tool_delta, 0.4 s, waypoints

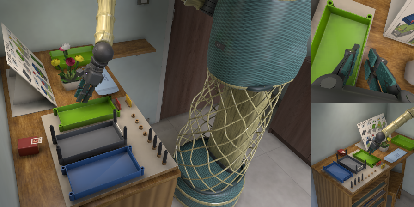R -269 757 970, -42 88 -22, -46 0 89, 24. Base. Camera 838, 5 62 78, 100 -8 0

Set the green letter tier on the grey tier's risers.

R487500525500500500500 B500500500
